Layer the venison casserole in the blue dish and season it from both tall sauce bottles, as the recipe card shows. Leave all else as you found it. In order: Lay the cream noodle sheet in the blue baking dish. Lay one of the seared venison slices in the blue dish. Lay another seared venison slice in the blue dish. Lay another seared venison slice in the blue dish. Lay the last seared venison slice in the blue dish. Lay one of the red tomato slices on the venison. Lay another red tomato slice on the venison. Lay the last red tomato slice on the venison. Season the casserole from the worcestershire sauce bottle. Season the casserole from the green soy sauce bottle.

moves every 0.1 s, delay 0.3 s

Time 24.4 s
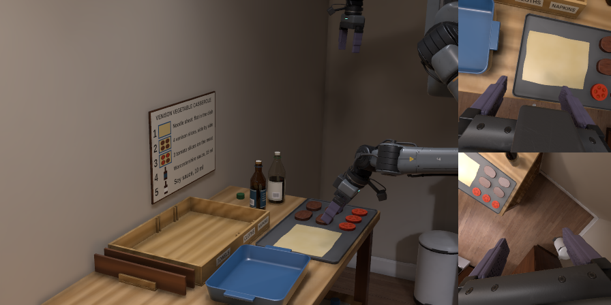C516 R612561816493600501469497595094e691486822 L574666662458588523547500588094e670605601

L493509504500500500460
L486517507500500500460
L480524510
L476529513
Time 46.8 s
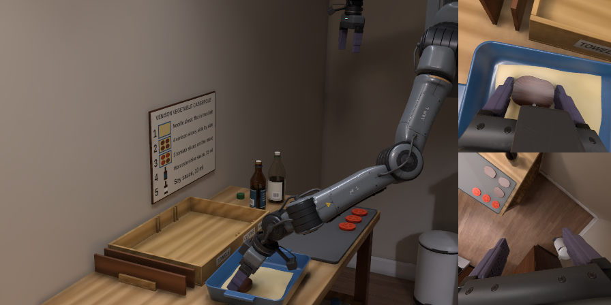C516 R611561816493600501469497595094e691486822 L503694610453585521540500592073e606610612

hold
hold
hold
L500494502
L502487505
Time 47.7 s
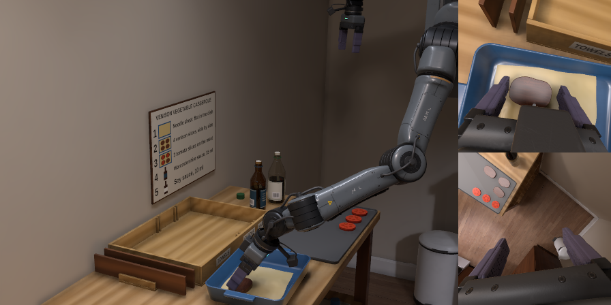C516 R611561816493600501469497595094e691486822 L504691612452585521540500592087e608611611

L522485543500501500500
L523494546
L523499548
L523500547500501499500
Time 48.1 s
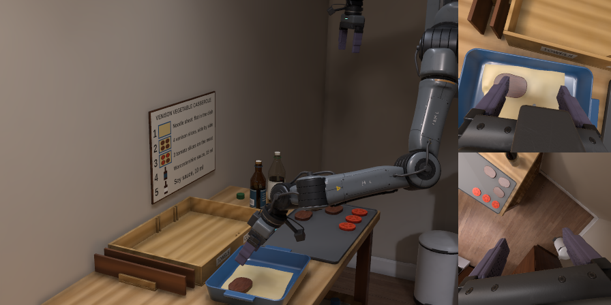C516 R612561816493600501469497595094e691486822 L511678624453586521541500591088e618615613

L523501547
L523501547500501500500
L524501547500502500500
L523500546
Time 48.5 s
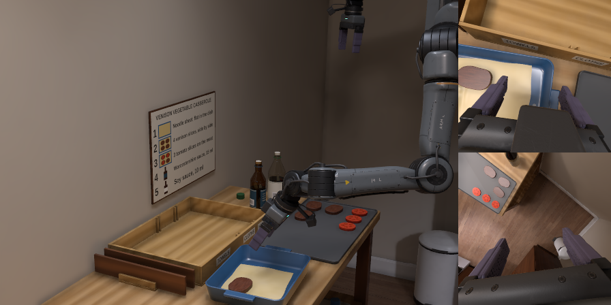C516 R611561816493600501469497595094e691486822 L521677645454586521542500591093e630620620

L523501546
L524501547501501500500
L524501547
L523500546500501500500
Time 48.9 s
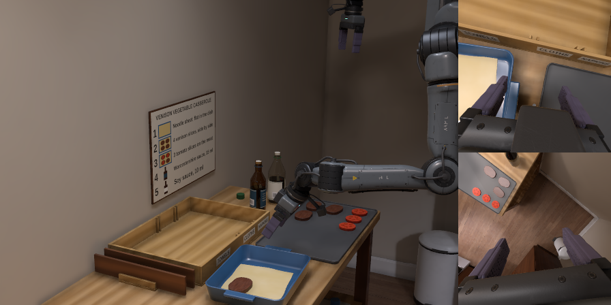C516 R611561816493600501469497595094e691486822 L532677665454586522544500590093e639623625

L523501546
L523500546500502500500
L523500546
L523501547500501499500
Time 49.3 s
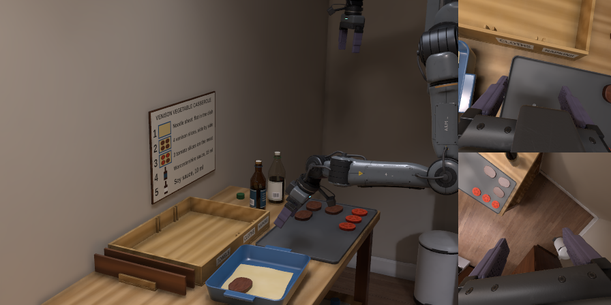C516 R612561816494600501469497595094e691486822 L542678686455586523545500590093e644623627

L524502546
L523503546500501500500
L523506545
L522507546500501500500
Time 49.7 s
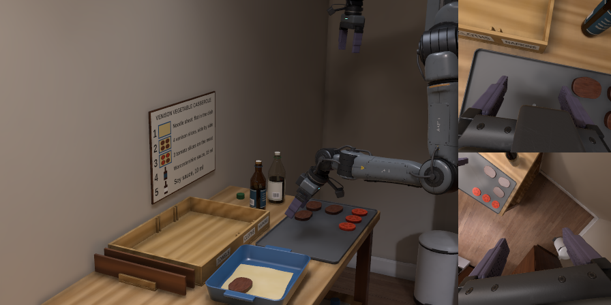C516 R612561816494600501469497595094e691486822 L553678706456587523546499589093e640623627

L521508542
L519508537
L513506526
L508503516
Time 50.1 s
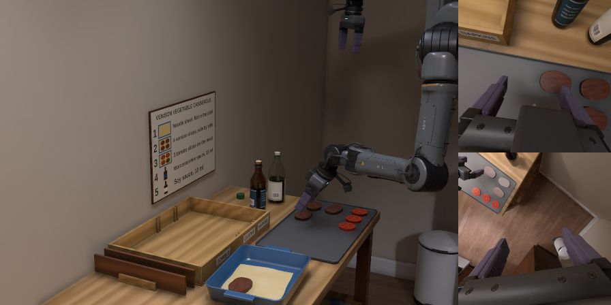C516 R612561816494600501469497595094e691486822 L563681726456587524547500588093e631624633

L503502506
hold
hold
hold
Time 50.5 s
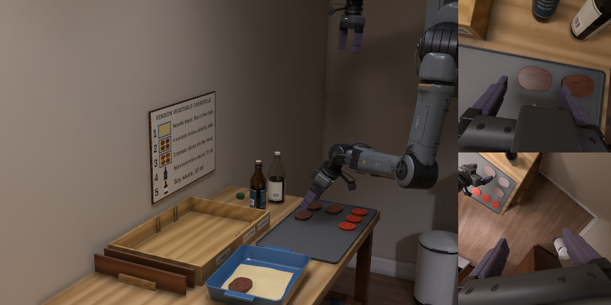C516 R611561816493600501469497595094e691486822 L568683736456587524547500588093e628625642

L499504501
L496508502
L493514504
L491518505
L490519505
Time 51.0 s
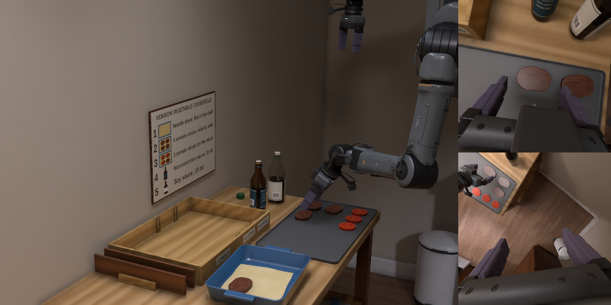C516 R612561816493600501469497595094e691486822 L568684736456587524547500588093e628625642

L491517504
L493513503
L496509503
L498505501
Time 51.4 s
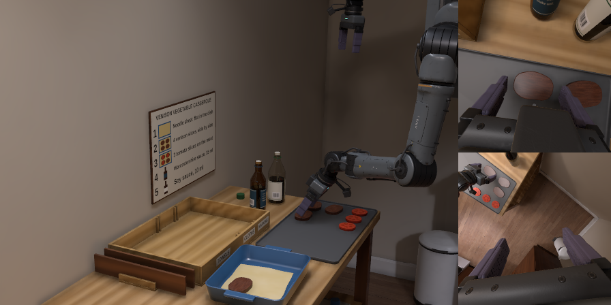C516 R612561816493600501469497595094e691486822 L564691738456587524547500588093e628625647

hold
L500500500
L500500500500500500476
hold
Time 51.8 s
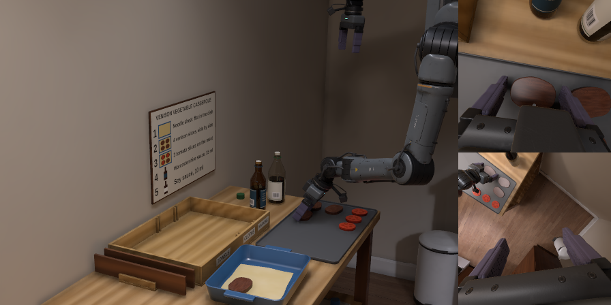C516 R612561816493600501469497595094e691486822 L562696739456587524547500588093e628625650

hold
hold
hold
hold
hold
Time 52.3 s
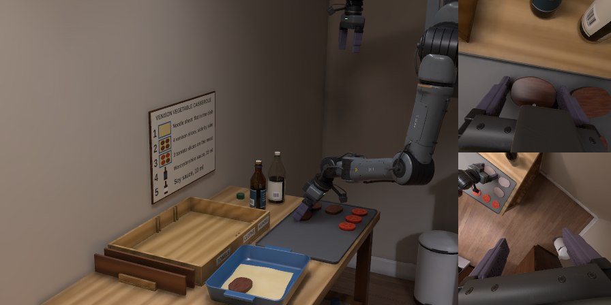C516 R612561816493600501469497595094e691486822 L562696739456587524547500588079e628625650

L500500500500500500497
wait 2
L499495497
L498488493
L495477486
L493469478
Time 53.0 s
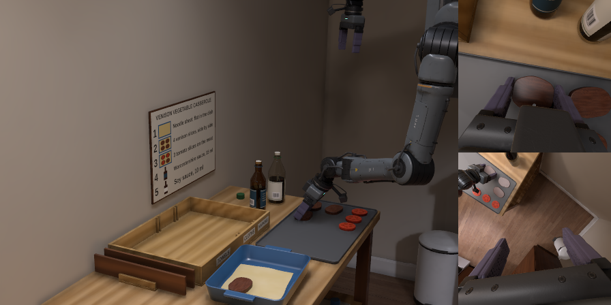C516 R612561816493600501469497595094e691486822 L562695739456587524547500588071e628625650

L490469467
L488474459
L486483453
L485492451500499501500e518496473
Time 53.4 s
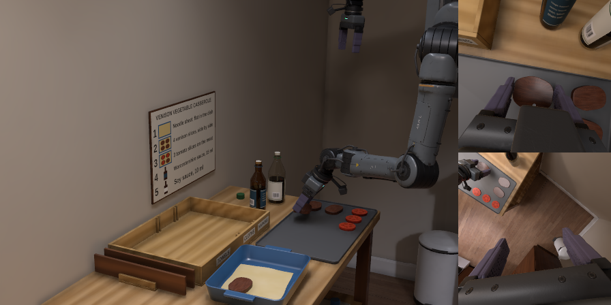C516 R611561816493600501469497595094e691486822 L560684731456587524547500588070e628625643

L485497449
L484498448500499500500
L485500449500499500500
L485500449500499500500
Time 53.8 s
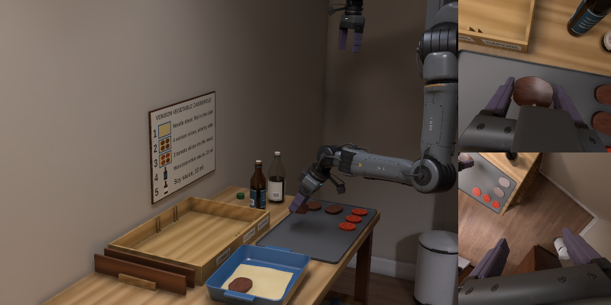C516 R612561816493600501469497595094e691486822 L553678710456586523547500588070e635624630

L484499449500499500500
L484499449500499500500
L485500449499498500500
L485500448
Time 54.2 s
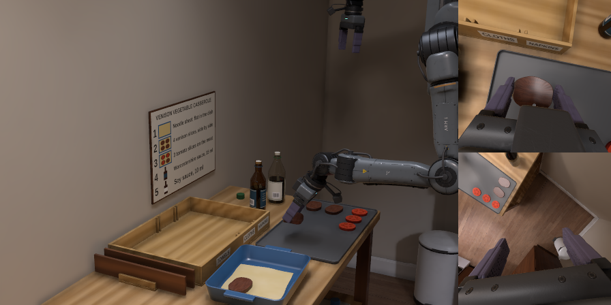C516 R612561816493600501469497595094e691486822 L546678688455586523546500589070e645623625

L485499449500499500500
L484499449
L485499449500499500500
L484499449
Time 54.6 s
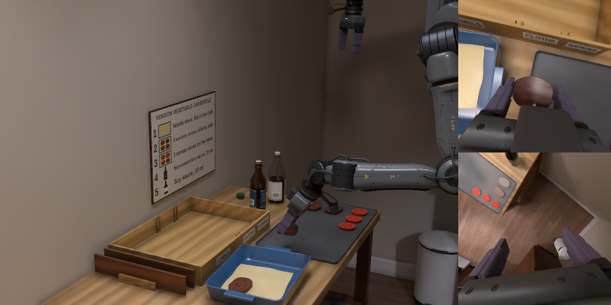C516 R612561816493600501469497595094e691486822 L540678665455587522544501590070e647622624

L485499449500499500500
L484499448
L485500448499499500500
L485500449499499500500
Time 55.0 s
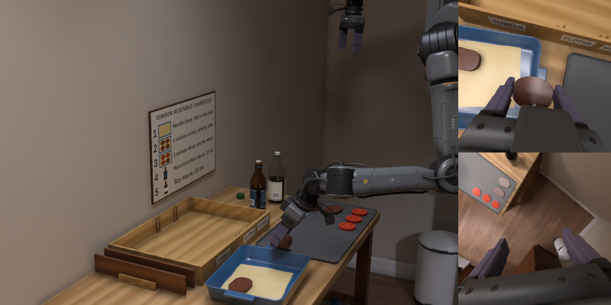C516 R612561816493600501469497595094e691486822 L533677643454586522543500590070e642621619

L485503451500499500500
L486508453500499500500
L489519462
L492529472
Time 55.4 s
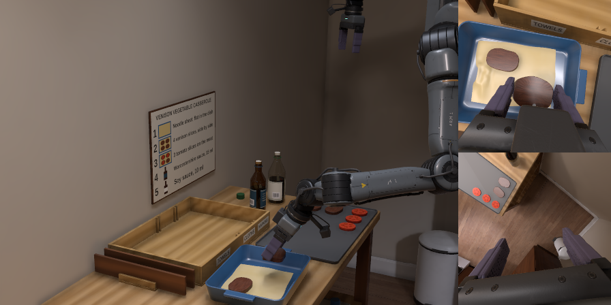C516 R612561816493600501469497595094e691486822 L526677620454586521542501591070e635617610

L495531482
L497526488
L499520494
L500514498500499500516
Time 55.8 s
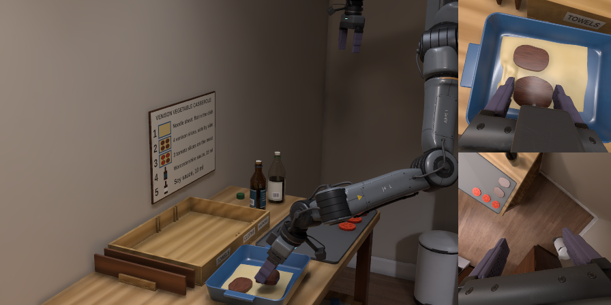C516 R612561816493600501469497595094e691486822 L521687605454586521541500591070e627613605

L500507500
hold
hold
hold
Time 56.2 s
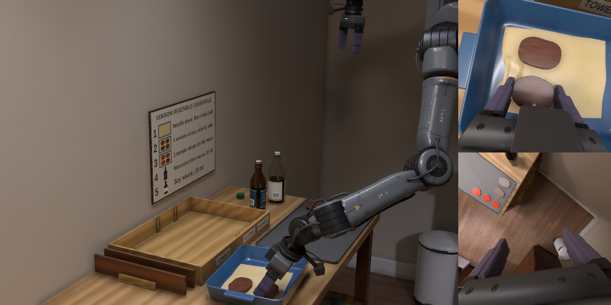C516 R611561816493600501469497595094e691486822 L520695603454586521541500591071e623612605

hold
hold
hold
L501494502
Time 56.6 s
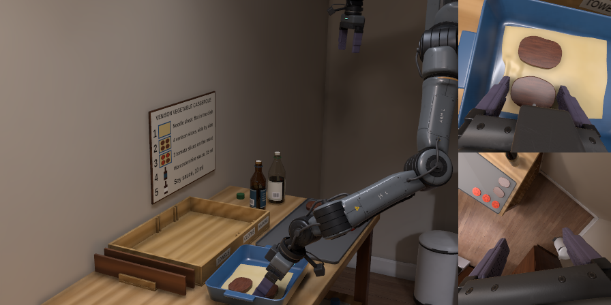C516 R612561816493600501469497595094e691486822 L520695603454586520541500591086e623612605

L502486505
L506474512
L510466520500501500506
L516468530
L520476540500502500500
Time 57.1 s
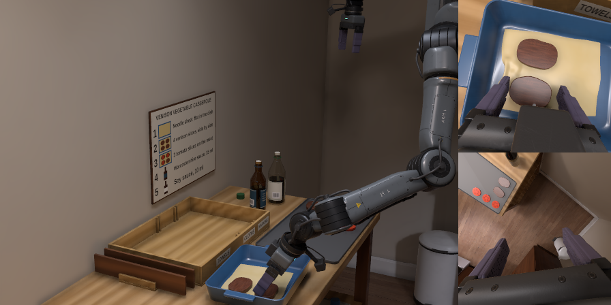C516 R611561816493600501469497595094e691486822 L521690604454586520541500591086e624613605

L524487547
L525495549501502500500e527510519
L525500550501503500500e526509521
L525501550500503500500
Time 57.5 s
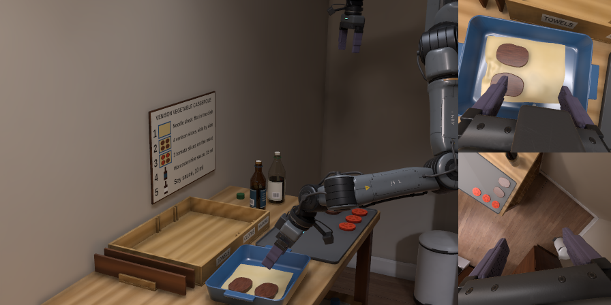C516 R612561816493600501469497595094e691486822 L529678619454586521542501591092e635615607

L525500550500502500500
L526501550500502500500
L526501550500503500500
L525500550
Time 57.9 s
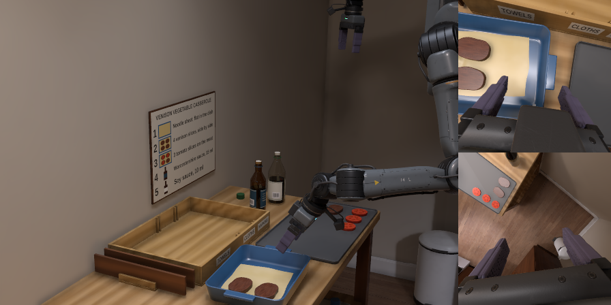C516 R611561816493600501469497595094e691486822 L540678640455586522545501589092e647619615

L525500549500502500500
L525501550501503500500
L526501549
L525500549500502500500
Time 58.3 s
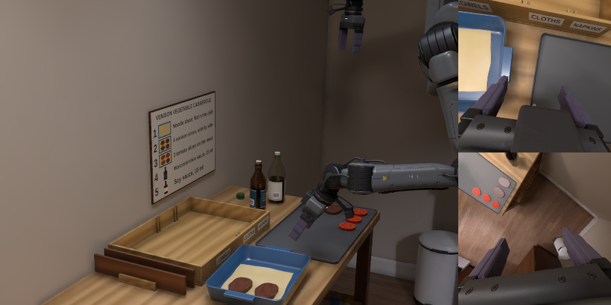C516 R612561816493600501469497595094e691486822 L552678662456586524548501588092e658620622

L525500550500502500500
L524500549500502500500
L525500549500502500500
L526500550500502500500
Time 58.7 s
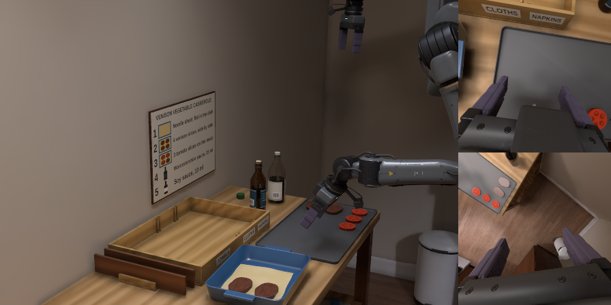C516 R612561816494600501469497595094e691486822 L563678684457587526551500586092e664619624

L526501549500502500500
L526501549500502500500
L525501549500502500500
L525503549500502500500
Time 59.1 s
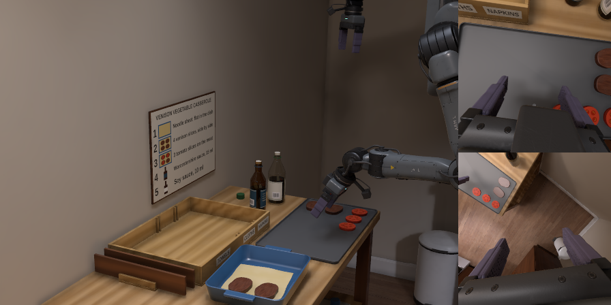C516 R611561816494600501469497595094e691486822 L575678706458587527554500584092e659620624

L525505549500502500500
L525506549
L524508546
L521509540
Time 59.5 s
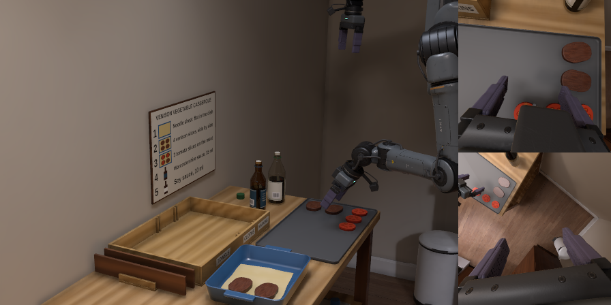C516 R611561816493600501469497595094e690486822 L586679727459586528557500582092e651624634

L515507528
L509504517
L504502507
hold
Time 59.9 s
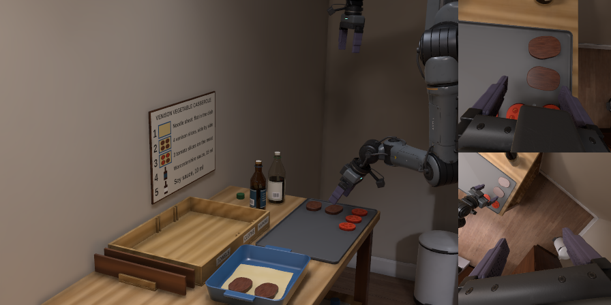C516 R612561816494600501469497595094e691486822 L596683747459586528557500582092e650625653

hold
L500500500
L500501500
L498504502500501500500
L496508503
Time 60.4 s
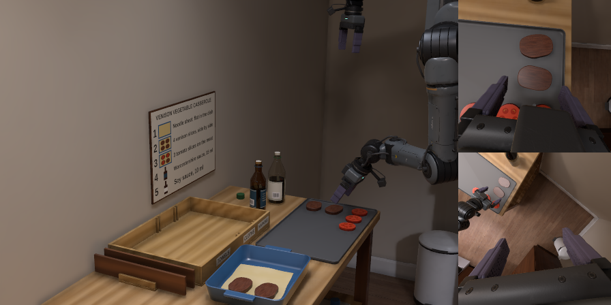C516 R612561816493600501469497595094e691486822 L597683749459586529557500582092e650625655

L493513505500501499500
L491518507
L490518507
L492517506500501500500
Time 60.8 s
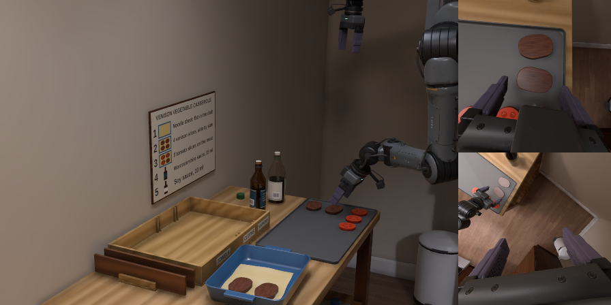C516 R612561816493600501469497595094e691486822 L596686750459587529558500581092e650625655

L494513504
L495509503
L497505502
hold
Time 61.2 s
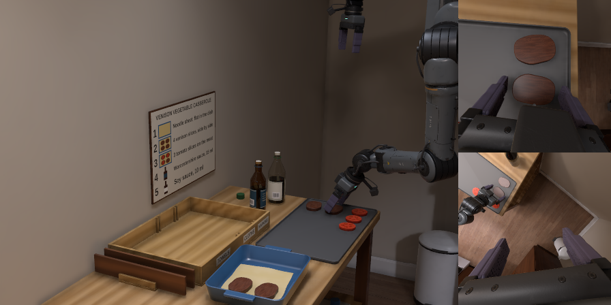C516 R612561816493600501469497595094e691486822 L592694753460587529559500581092e649624659

hold
L501500499500500500497
L501500499500500500496
L500500500
hold
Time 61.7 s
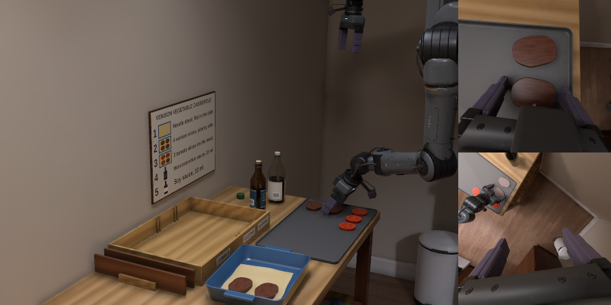C516 R612561816493600501469497595094e691486822 L591696754460587529559500581092e648624661

hold
L500500500500500500497
hold
L500500500500500500497
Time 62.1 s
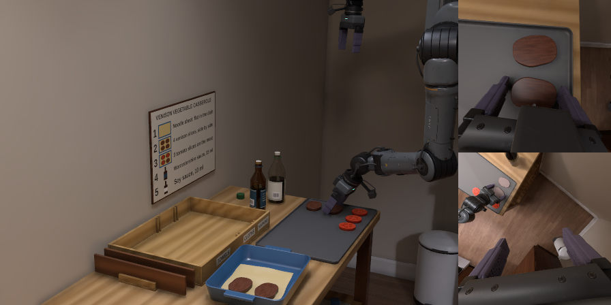C516 R611561816493600501469497595094e691486822 L591696754460587529559500581088e648624661

hold
L500500500500500500497
hold
L500500500500500500497
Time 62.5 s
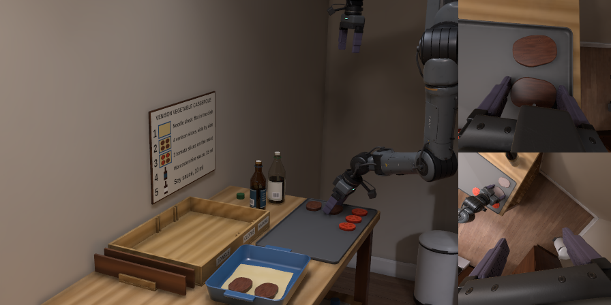C516 R612561816493600501469497595094e691486822 L591696754460587529559500581082e648624661

hold
L500500500500500500497
hold
hold
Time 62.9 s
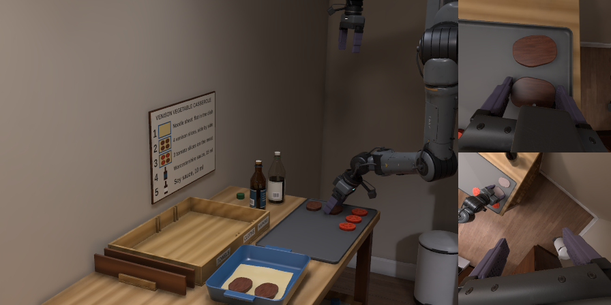C516 R612561816493600501469497595094e691486822 L591696754460587529559500581077e648624661

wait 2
L499494497
L496487494
L491477487
L487470480500499500497
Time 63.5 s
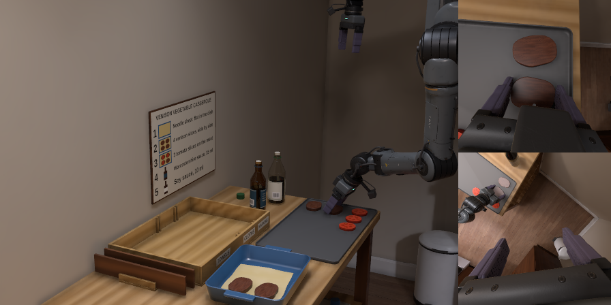C516 R612561816493600501469497595094e691486822 L591695753460587529559500581075e648624661

L482469471500499500496
L477474464500499500508
L473483457500498500508
L471492455500497500508
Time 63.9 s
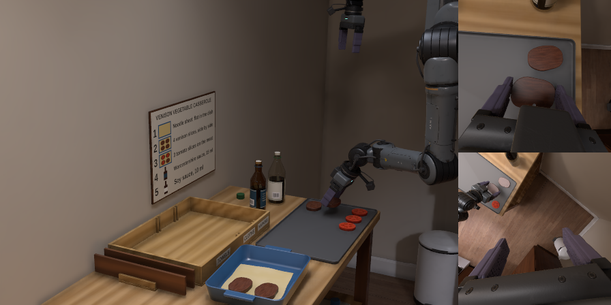C516 R612561816493600501469497595094e691486822 L587684747460587529558500581075e647625655

L471497454500497501500
L471499455500498501500
L471500454500498500508
L471499455500497500497
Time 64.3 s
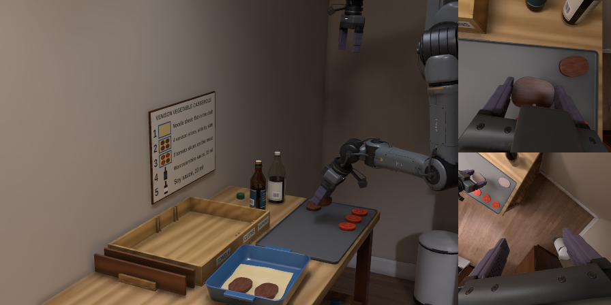C516 R612561816493600501469497595094e691486822 L575678728459587528556500583074e648625642

L471499455500497501500
L470499454500497501500
L471500454500497500500
L471499454500497500500
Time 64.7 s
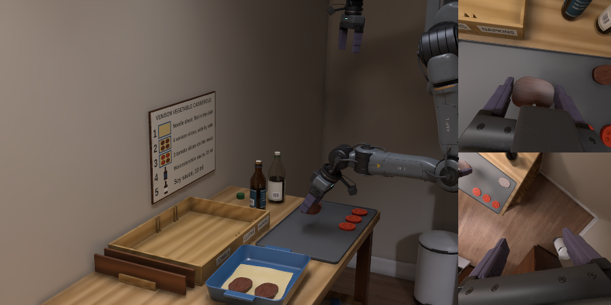C516 R612561816493600501469497595094e691486822 L562678708458587526553500585074e654624636

L471499454500497500500
L471499454
L472499454500498500500
L471499454500497500500
